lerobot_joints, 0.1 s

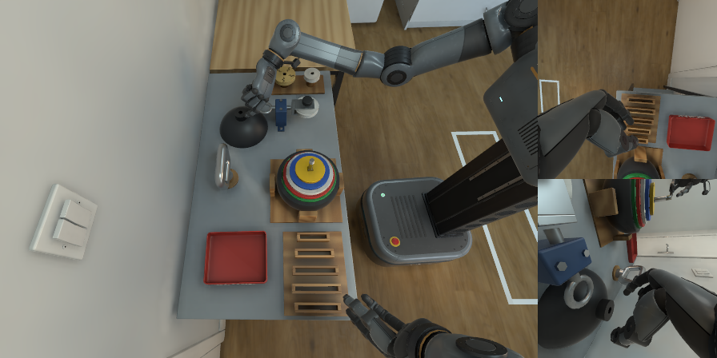R joints 45 15 25 56 -132 73 56, 769 -231 118, 74 -2 -67, 3 100 0, 42, tips 17 6 123, 27 86 125, 6 44 75, -13 40 67. L joints 109 98 -117 88 -54 68 -52, 575 359 234, 51 -65 -56, 36 -43 83, 20, tips 17 -29 124, 25 -65 125, 6 -65 124, -14 -65 121. Torso joints 569. Camera 707 340 774, 1 -42 -91, -100 6 -4
{"right_j1.pos": 44.7, "right_j2.pos": 14.9, "right_j3.pos": 25.1, "right_j4.pos": 55.9, "right_j5.pos": -132.3, "right_j6.pos": 73.1, "right_j7.pos": 55.9, "right_grip.pos": 44, "right_thumb_x.pos": 16.9, "right_thumb_y.pos": 6.2, "right_thumb_z.pos": 123.3, "right_index_x.pos": 27.1, "right_index_y.pos": 85.8, "right_index_z.pos": 125.3, "right_middle_x.pos": 5.6, "right_middle_y.pos": 44.0, "right_middle_z.pos": 74.7, "right_ring_x.pos": -13.1, "right_ring_y.pos": 40.3, "right_ring_z.pos": 67.0, "left_j1.pos": 108.6, "left_j2.pos": 97.8, "left_j3.pos": -117.3, "left_j4.pos": 87.8, "left_j5.pos": -53.6, "left_j6.pos": 68.5, "left_j7.pos": -52.2, "left_grip.pos": 21, "left_thumb_x.pos": 17.3, "left_thumb_y.pos": -28.9, "left_thumb_z.pos": 124.0, "left_index_x.pos": 25.2, "left_index_y.pos": -65.2, "left_index_z.pos": 124.7, "left_middle_x.pos": 5.6, "left_middle_y.pos": -65.1, "left_middle_z.pos": 124.4, "left_ring_x.pos": -14.2, "left_ring_y.pos": -65.4, "left_ring_z.pos": 121.2, "t1.pos": 569.5}

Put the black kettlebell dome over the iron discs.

{"right_j1.pos": 45.7, "right_j2.pos": 14.8, "right_j3.pos": 25.3, "right_j4.pos": 51.9, "right_j5.pos": -132.1, "right_j6.pos": 70.8, "right_j7.pos": 53.6, "right_grip.pos": 44, "right_thumb_x.pos": 17.0, "right_thumb_y.pos": 6.2, "right_thumb_z.pos": 124.2, "right_index_x.pos": 27.2, "right_index_y.pos": 86.0, "right_index_z.pos": 125.3, "right_middle_x.pos": 5.6, "right_middle_y.pos": 43.2, "right_middle_z.pos": 75.4, "right_ring_x.pos": -13.1, "right_ring_y.pos": 39.6, "right_ring_z.pos": 67.1, "left_j1.pos": 108.7, "left_j2.pos": 97.8, "left_j3.pos": -117.3, "left_j4.pos": 87.8, "left_j5.pos": -53.6, "left_j6.pos": 68.5, "left_j7.pos": -52.1, "left_grip.pos": 20, "left_thumb_x.pos": 17.2, "left_thumb_y.pos": -29.0, "left_thumb_z.pos": 124.0, "left_index_x.pos": 25.2, "left_index_y.pos": -65.0, "left_index_z.pos": 124.7, "left_middle_x.pos": 5.6, "left_middle_y.pos": -64.8, "left_middle_z.pos": 125.1, "left_ring_x.pos": -14.2, "left_ring_y.pos": -65.8, "left_ring_z.pos": 121.1, "t1.pos": 569.5}
